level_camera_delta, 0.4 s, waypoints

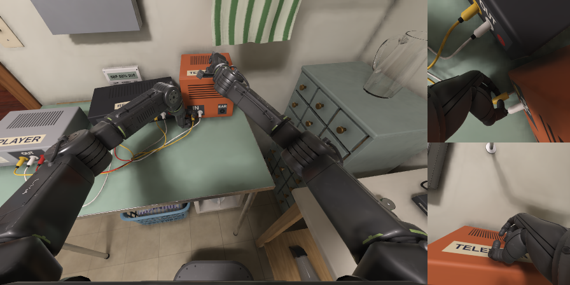R -21 308 638, -44 61 65, 25 -62 75, 5, tips 18 30 87, 14 58 91, 5 37 62, -8 34 55, -18 33 50. L -85 493 548, 74 53 41, 54 -83 12, 1, tips 14 -29 90, 16 -47 92, 6 -38 53, -9 -36 47, -18 -35 43. Base. Head 0 50. Camera 528, 0 77 64, 100 0 0

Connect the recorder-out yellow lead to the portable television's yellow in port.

R501513502501500499516t496484503i500500500m500500500r500500499l500500499 L499501514499500500499t503479486i504520484m500500500r500500500l500500500 B500500500 E500500
